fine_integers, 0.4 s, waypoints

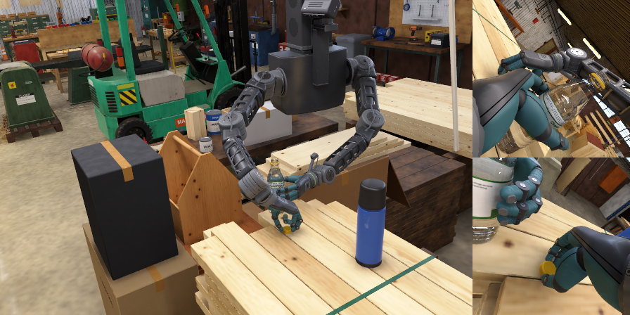R 609 -418 1284, 0 1 -100, 19 98 1, 23, tips 16 31 123, 24 69 125, 5 68 125, -10 42 57. L 463 -391 1369, -34 -94 2, -94 34 0, 84, tips 15 3 124, 21 -97 125, 4 -96 125, -13 -97 122. Base. Camera 1707 -914 2090, -87 27 -40, 33 94 -8
60869,-41815,128363,-3002,-31246,-108,2309,1606,3064,12332,2394,6938,12492,549,6807,12477,-988,4188,5704,46310,-39110,136901,9422,-13375,9587,8428,1485,291,12432,2082,-9655,12518,431,-9618,12492,-1262,-9693,12177,0,0,0

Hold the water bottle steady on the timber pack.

60534,-41411,134300,-2601,-31291,-87,810,1868,5608,11316,2185,5499,12099,551,5513,12017,-987,4249,5582,46321,-39131,136921,9420,-13374,9589,8359,1511,244,12388,2076,-9648,12479,427,-9597,12492,-1268,-9746,12183,0,-2,0
